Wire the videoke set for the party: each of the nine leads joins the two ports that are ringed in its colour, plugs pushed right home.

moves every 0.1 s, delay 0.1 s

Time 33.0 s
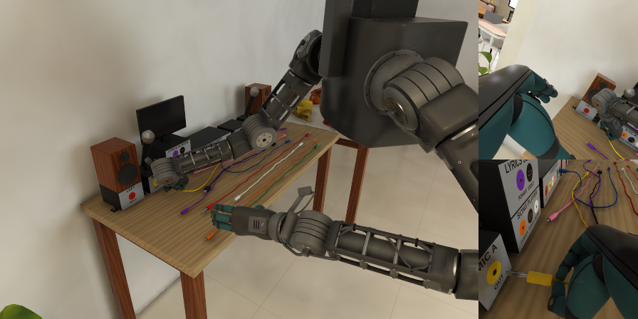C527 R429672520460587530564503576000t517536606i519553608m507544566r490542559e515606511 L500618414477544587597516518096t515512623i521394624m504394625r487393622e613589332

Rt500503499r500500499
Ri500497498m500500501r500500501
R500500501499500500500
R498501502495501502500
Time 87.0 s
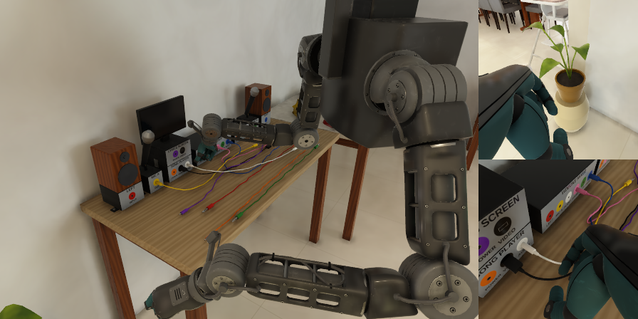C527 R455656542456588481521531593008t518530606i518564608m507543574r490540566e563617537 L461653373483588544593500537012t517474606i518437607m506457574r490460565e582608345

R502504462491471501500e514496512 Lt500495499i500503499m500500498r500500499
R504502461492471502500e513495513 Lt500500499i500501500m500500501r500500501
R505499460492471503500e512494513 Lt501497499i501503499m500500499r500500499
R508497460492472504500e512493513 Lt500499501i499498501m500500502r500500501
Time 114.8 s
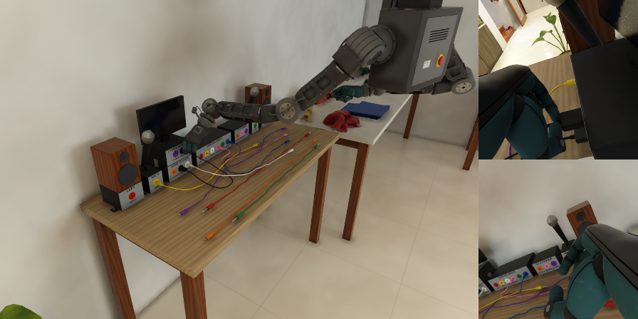C527 R620618644426544449438485577008t518530606i518564608m507543575r490540566e758592627 L443652560473596500538510592000t514462606i519448608m507455563r490457556e548598546

L495497504
L494496505
L494495506
L493494506
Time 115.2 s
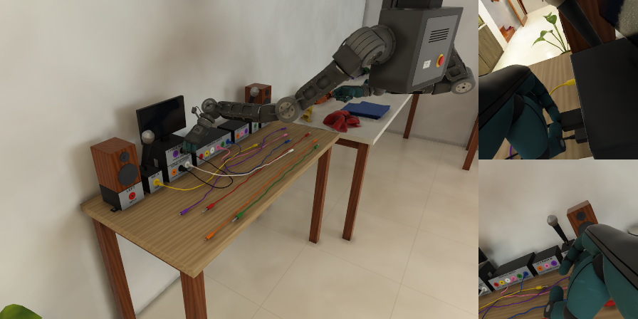C527 R620618644426544449438485577008t518530606i518564608m507543575r490540566e757592628 L443652560474597500537510592000t514462606i519447608m507455563r490457556e547597546

L493494507
hold
hold
L490492509t505485492i503514491
L487490512t505485491
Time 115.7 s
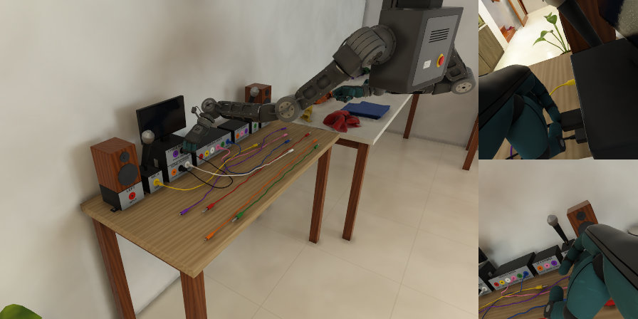C527 R620618643426544449438485577008t518530606i518564608m507543575r490540566e757592628 L443652560474597500537510592000t514462607i519447608m507455563r490457556e547596547

L483488517
L480486520i503515490
L479485520
hold
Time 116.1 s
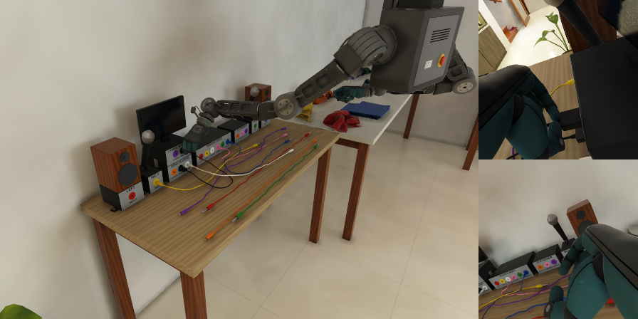C527 R621619643427545449437485577008t518530606i518564608m507543575r490540566e757592628 L443652561476597498536511593000t514460607i519446609m507455563r490457556e545593549

L478485518
L478485517
L478485519
L479485521
L479484520
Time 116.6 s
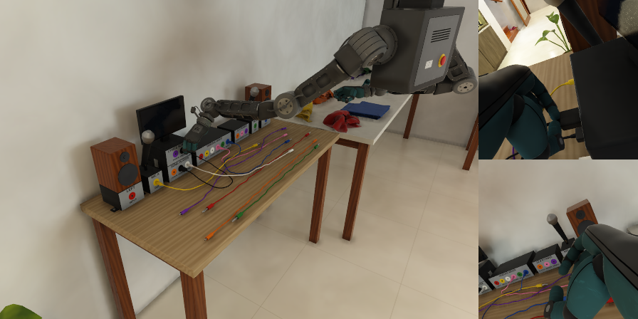C527 R622619642427545449438485577008t518530606i518564608m507543575r490540566e757592628 L443652561476597498536511593000t514460607i519445609m507455563r490457556e545593549

hold
L478485519
L478487519
hold
L480487517
L487492508
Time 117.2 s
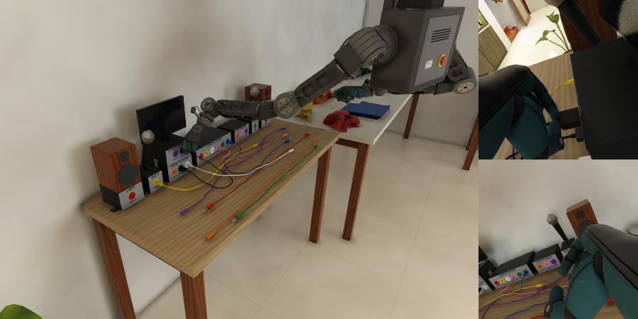C527 R622619643427545449438485577008t518530606i518564608m507543575r490540566e757592628 L443652561475597498536511593000t514459607i519445609m507455563r490457556e545594549

L494498500
L495500499
L496500500
hold
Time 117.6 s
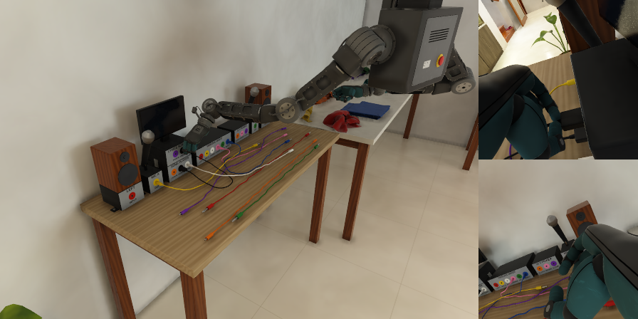C527 R620618644426544449438485577008t518530606i518564608m507543575r490540566e758592627 L443652560473596500538510592000t515461607i519447608m507455563r490457556e548598546

hold
hold
L497499501t504490494i502509494m500501502r500501502
L498499500t503500500i499498498m500502507r500501505
L499497499t503507501i499490500r500503509
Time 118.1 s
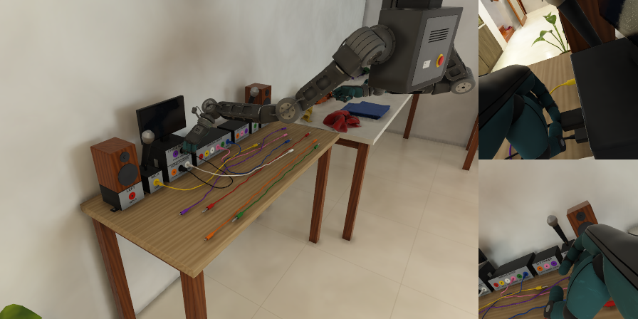C527 R620618644426544449438484577008t518530606i518564608m507543575r490540566e757592627 L443652560473596501538510592000t514462607i519448608m507455564r490457557e548598545

L501491497t503509501i498488500
L504485496501501501500t503509501i499490501m500500502r500501505
L508487494508507504500t503506499i500496500m499500502r500500502e519521474
L511493492514513508500t501501499m499500504e530529461
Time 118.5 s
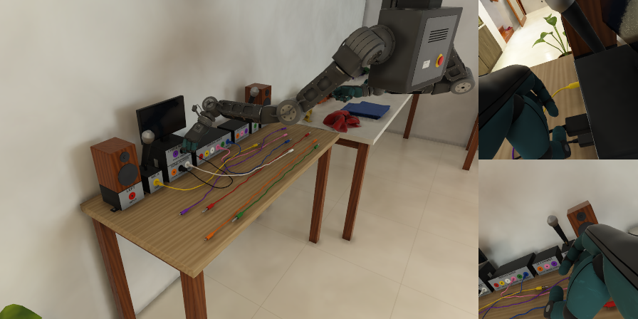C527 R619618644426544449438484577008t518530606i518564608m507543575r490540566e757592627 L444648559472596503539509592010t518471608i518436608m507457570r490460565e552603540

L512496490515515509500t500498499i500501500e532526460
L510496493513513508500t499498500
L505496497508508505500
hold
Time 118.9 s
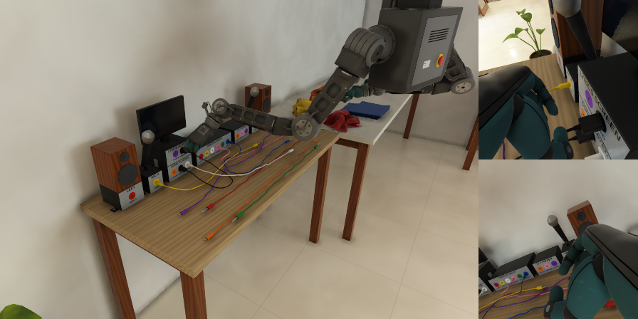C527 R620618644426544449438484577008t518530606i518564608m507543575r490540566e757591628 L448646557464589528556497583009t518470607i518436608m506457574r490460566e564611527

L500500500501500500500
hold
L499501500
L495504504
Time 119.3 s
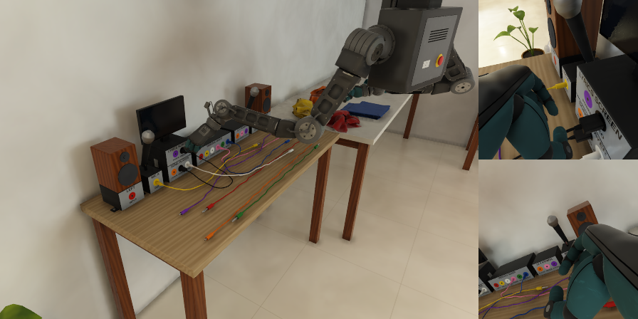C527 R620618644426544449438484577008t518530606i518564608m507543575r490540566e757592628 L448646557463588529557496582009t518470607i518436608m506457574r490460566e564611527

L490507508
L488509509
L490510508
L494511505
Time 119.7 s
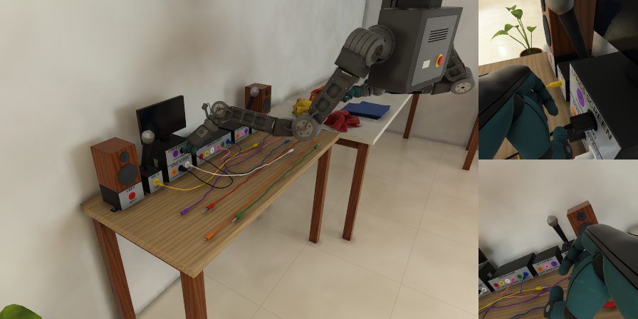C527 R620618644426544449438484577008t518530606i518564608m507543575r490540566e757592627 L444649560464588529557496582009t518470607i518436608m506457574r490460566e560609531

L498510502
L500506500
hold
hold
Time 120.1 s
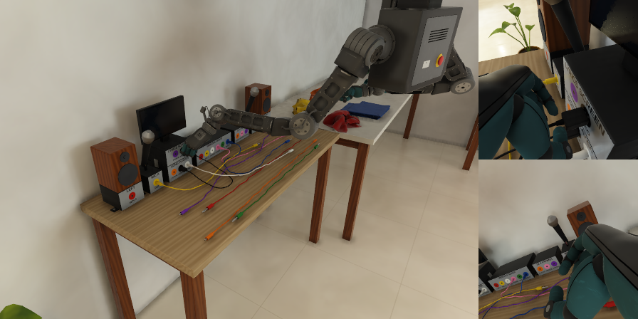C527 R620618644426544449438484577008t518530606i518564608m507543575r490540566e757592628 L443652560463588529557496582009t518470607i518436608m506457574r490460566e560609531

Lt500496500i501505500
hold
Li500505500
Lt500498500i500505500
Lt500498500i500505500
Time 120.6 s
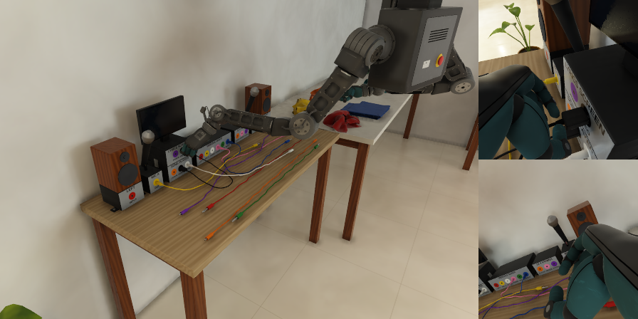C527 R620618644426544449438484577008t518530606i518564608m507543575r490540566e757592628 L443652560463588529557496582003t518467607i518441608m506457574r490460566e560609531

Lt500498500i501505500
Lt500497500i501506500
Li501505499
Lt500497499i500501499
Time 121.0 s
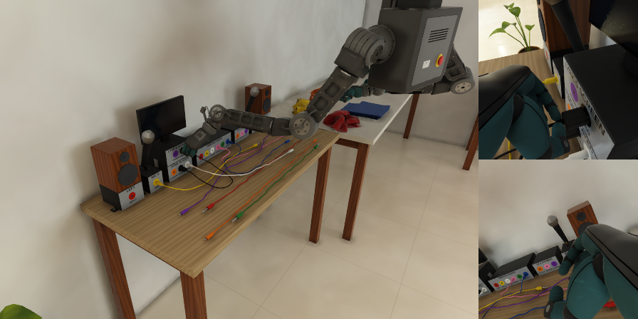C527 R620618644426544449438484577008t518530606i518564608m507543575r490540566e757592628 L443652560463588529557496582000t518464607i519446609m506457574r490460566e560609531

Lt500500499i500502498
Lt500497498i500505497m500500499r500500498
Lt500496498i501507497m500500497r500500497
Lt500496498
L498499503t500495497i501507496m500500497r500500497
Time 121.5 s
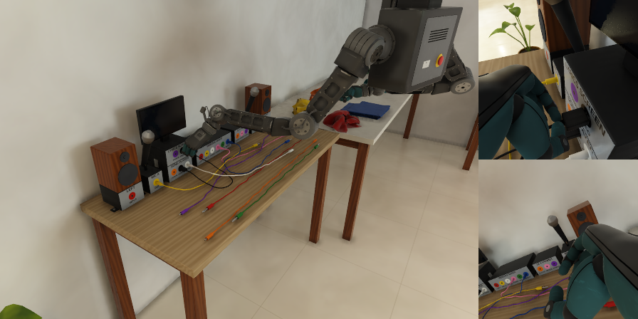C527 R620618644426544449438484577008t518530606i518564608m507543575r490540566e757592628 L443652560463588529557496582000t518464607i519447609m506457571r490460563e560609531

L495498505t501494496i502508495m500500497r500500497
L491494509501500501500t501493496m500500497
L489492512501500501500t502492496i502509494m500500497r500500497
L487490514m500500497
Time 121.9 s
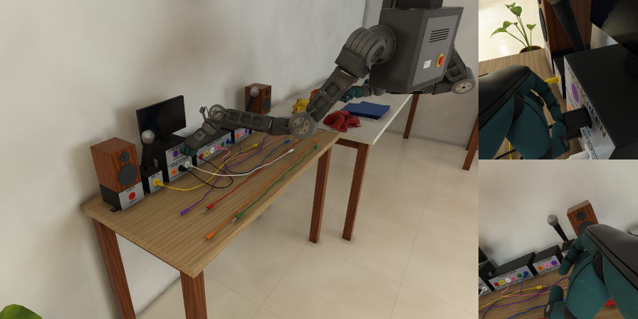C527 R621619643426544449438485577008t518530606i518564608m507543575r490540566e757592628 L443652560464589528555496583000t518464606i521447608m506457568r490460560e558607533

L488491512m500500497r500499497
L493496506
L497500501m500499498r500499498
L498501501
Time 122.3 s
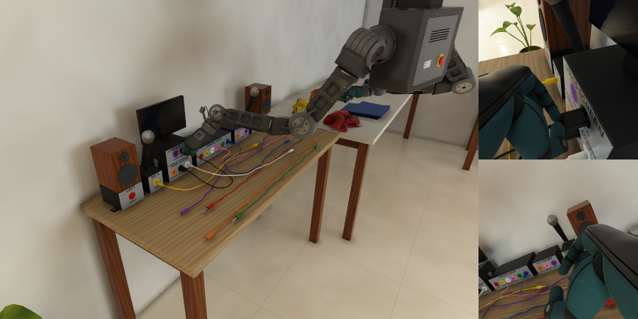C527 R620618644426544449438485577008t518530606i518564608m507543575r490540566e757592627 L443652560463588529556496583000t517464606i519447608m506456565r490459557e559608532

hold
Lm500499499r500499499
hold
Li502509495
L499500502t501495498i501505497m500500502r500500502
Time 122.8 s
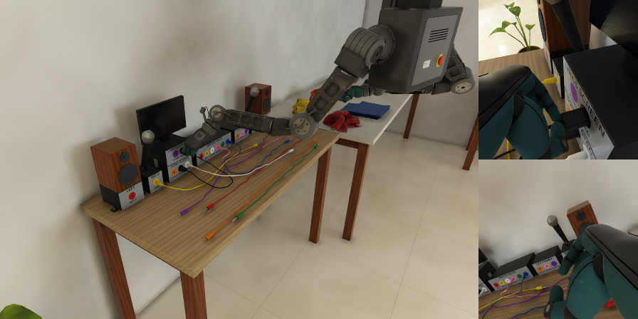C527 R620618644426544449438484577008t518530606i518564608m507543575r490540566e757592628 L443652560463588529556496583000t517464606i519447608m506455563r490457556e559608532

Lt501501501i500496499m500502507r500501505
L500500501t501505501i499490500m500501507r500501507
L501498500t501507501i499489500m500500504r500500507
L504489497t500507501i498490501m500500502r500501505
L508480495t500503500i499497500m500500502r500501503
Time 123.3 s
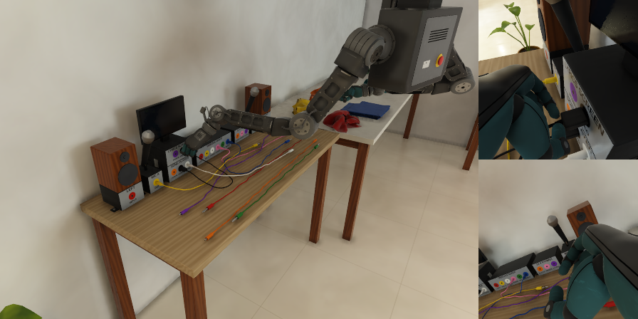C527 R620618644426544449438484577008t518530606i518564608m507543575r490540566e757592628 L443651560463588530556496582007t518469607i518437608m506456570r490458564e560609531

L515474495m500500504e510506488
L521475498500501500500m500500503
L523487507500510500500t500499500i500501500
L523500518500519500500m500500501
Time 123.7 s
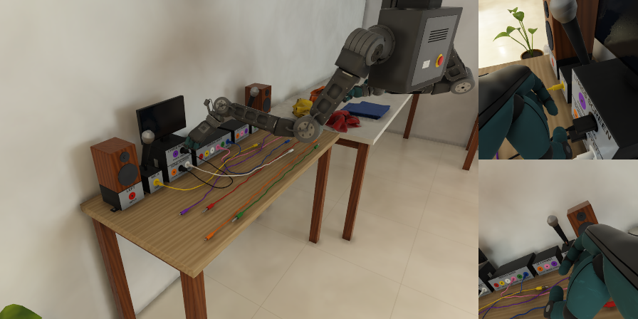C527 R620618644426544449438484577008t518530606i518564608m507543575r490540566e757592628 L450641559463588530558496581009t517470607i517435608m506456573r490460566e566612526

L527509530500525500500
L532513537500528501500e517506479
L535514541500529501500e515503478
L536514541500530501500e510501480
